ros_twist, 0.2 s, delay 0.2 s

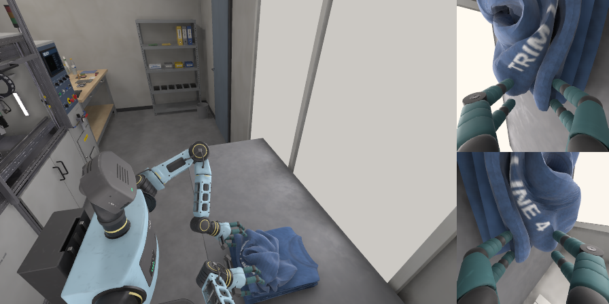R 465 -70 935, 77 3 -64, 64 3 77, 60, tips 18 -38 131, 19 38 131, -19 38 131, -19 -38 131. L 457 138 933, 77 2 -64, -64 -3 -77, 57, tips 19 37 131, 19 -37 131, -19 -37 131, -19 37 131. Base. Camera 285 -431 1810, 17 81 -56, 98 -20 1

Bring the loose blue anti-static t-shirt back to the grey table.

right_twist: {linear: {x: 0.005, y: -0.001, z: -0.004}, angular: {x: 0.00, y: 0.00, z: 0.00}}
right_gripper: {position: 0.060}
right_thumb: {thumb_x: 0.000, thumb_y: 0.000, thumb_z: 0.000}
right_index: {index_x: 0.000, index_y: 0.000, index_z: 0.000}
right_middle: {middle_x: 0.000, middle_y: 0.000, middle_z: 0.000}
right_ring: {ring_x: 0.000, ring_y: 0.000, ring_z: 0.000}
left_twist: {linear: {x: 0.006, y: 0.000, z: -0.005}, angular: {x: 0.00, y: 0.00, z: 0.00}}
left_gripper: {position: 0.057}
left_thumb: {thumb_x: 0.000, thumb_y: 0.000, thumb_z: 0.000}
left_index: {index_x: 0.000, index_y: 0.000, index_z: 0.000}
left_middle: {middle_x: 0.000, middle_y: 0.000, middle_z: 0.000}
left_ring: {ring_x: 0.000, ring_y: 0.000, ring_z: 0.000}
cmd_vel: {linear: {x: 0.000, y: 0.000}, angular: {z: 0.00}}
